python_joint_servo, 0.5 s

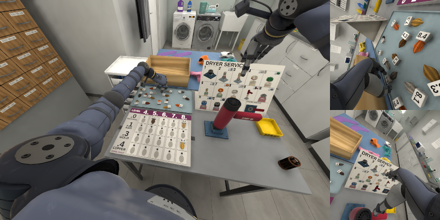R joints 99 18 -68 80 -118 97 -124, 622 -47 341, 0 0 -100, 100 0 0, 96, tips 15 -12 123, 21 106 124, 4 106 125, -13 107 122, -28 104 102. L joints 59 34 -32 41 81 -68 -96, 716 369 25, 39 11 -92, -27 96 0, 19, tips 15 -23 124, 15 -70 125, 7 -43 74, -10 -40 66, -21 -39 60. Torso joints 660. Base. Head 27 49. Camera 120 36 549, 58 30 -75, 46 -89 0
right.servo_j([1.732, 0.308, -1.184, 1.403, -2.066, 1.697, -2.170])
right.gripper.move(0.096)
right.move_thumb(0.015, -0.012, 0.123)
right.move_index(0.021, 0.106, 0.124)
right.move_middle(0.004, 0.106, 0.125)
right.move_ring(-0.013, 0.107, 0.122)
right.move_little(-0.028, 0.104, 0.102)
left.servo_j([1.029, 0.586, -0.566, 0.711, 1.409, -1.188, -1.673])
left.gripper.move(0.019)
left.move_thumb(0.015, -0.023, 0.124)
left.move_index(0.015, -0.070, 0.125)
left.move_middle(0.007, -0.043, 0.074)
left.move_ring(-0.010, -0.040, 0.066)
left.move_little(-0.021, -0.039, 0.060)
torso.move(0.660)
base.move(0.000, 0.000, 0.000)
head.move(0.480, 0.851)

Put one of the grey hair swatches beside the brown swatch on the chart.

left.servo_j([1.026, 0.580, -0.564, 0.697, 1.409, -1.181, -1.685])
left.gripper.move(0.012)
left.move_thumb(0.015, -0.028, 0.124)
left.move_index(0.015, -0.065, 0.125)
left.move_middle(0.006, -0.043, 0.074)
left.move_ring(-0.010, -0.040, 0.065)
head.move(0.480, 0.850)
